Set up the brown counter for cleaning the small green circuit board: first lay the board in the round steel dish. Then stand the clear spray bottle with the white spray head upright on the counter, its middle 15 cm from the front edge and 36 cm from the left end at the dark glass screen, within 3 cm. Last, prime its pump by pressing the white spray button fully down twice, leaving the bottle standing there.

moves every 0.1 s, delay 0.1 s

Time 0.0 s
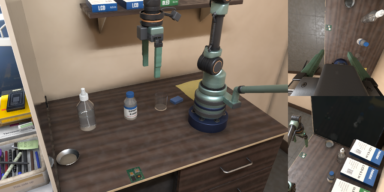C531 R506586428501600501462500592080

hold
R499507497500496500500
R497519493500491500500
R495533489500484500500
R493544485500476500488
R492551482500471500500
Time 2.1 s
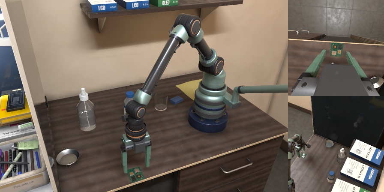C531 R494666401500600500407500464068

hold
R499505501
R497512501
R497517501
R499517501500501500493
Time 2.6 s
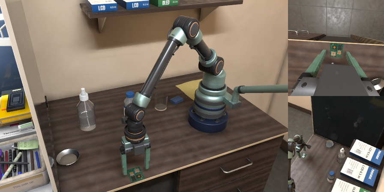C531 R493668401500600500407500464068

R499513500
R499508500
R500504500
R500502500500500500485
hold
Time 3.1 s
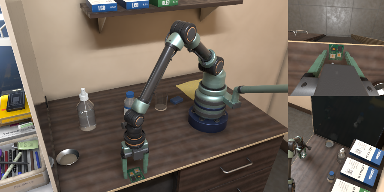C531 R493674401500600500406500465061

hold
hold
R500493500
R498482500499502501500
R491471503499511501500
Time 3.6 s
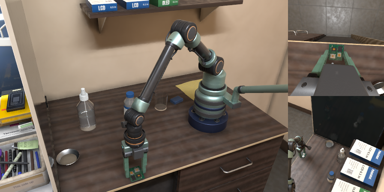C531 R493671401500600500406500466049

R481467505499520501500
R469475508498526501500
R460488510498529501500
R456496511498530501500
R455499512497529502500
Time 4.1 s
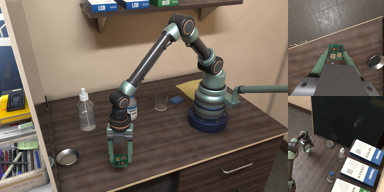C531 R478660405498600498400498507049

R455500512497529502500
R455500511497530502500
R455500511497530502500
R454500512496529502500
R455500512496529502500
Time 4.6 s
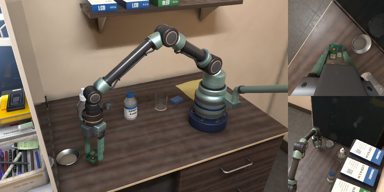C531 R454660411493600496419497559049

R455500511496529502500
R458502511496527501500
R461504510497524501500
R470508507497517501500
R481513504498509502500
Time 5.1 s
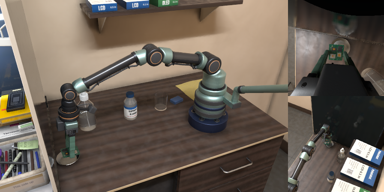C531 R432661417489599495457499590049

R490511501499504501500
hold
hold
R500500500
hold
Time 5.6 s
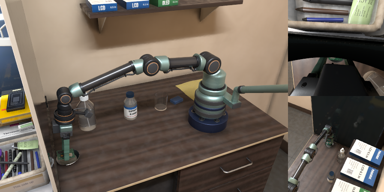C531 R429665418487599495462500592049

R500501501
R501504503
R502508505
R502508503
R501506501500500500510
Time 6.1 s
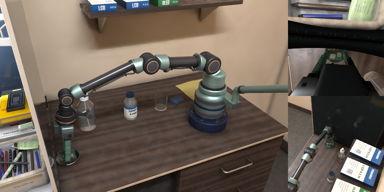C531 R430667420487599495462500592049

R500503500500500500508
hold
hold
hold
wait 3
R500491501
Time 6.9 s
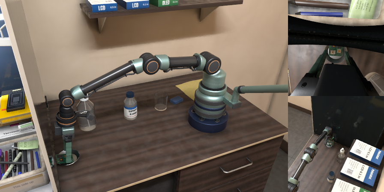C531 R430669420487599495462500592057

R501481503
R501469510
R502461518501500499500
R503458525502500497500
R504459530502500497507
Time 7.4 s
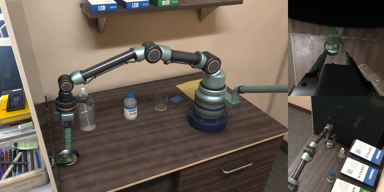C531 R430654425488599496462500592057

R504461533502499497500
R504462534502499497500
R504462534501500497500
R504461533501500497500
R504463534501500497500
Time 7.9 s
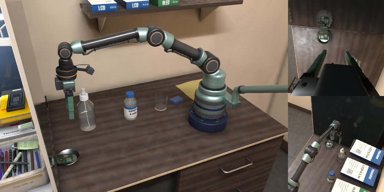C531 R432633442493600498461499592064

R505466537501500497500
R509476541501500496500
R512487541501501496500
R510496534
R507501524
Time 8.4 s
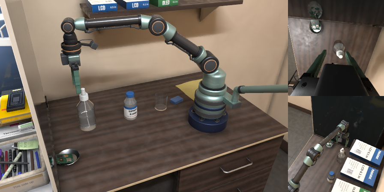C531 R437620463499600500462500592064

R503502512500500499500
R501501504
hold
hold
R503510501
R506520502
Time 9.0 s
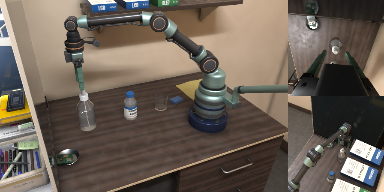C531 R438620468500600500462500592064

R505527502
R502529501500500500484
R501524500
R500516500
R500508500
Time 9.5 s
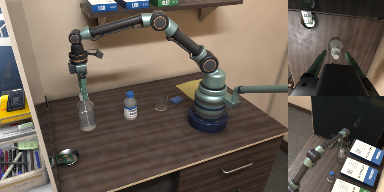C531 R440633468500600500462500592050

R500503500
hold
R500500500500500500480
hold
hold
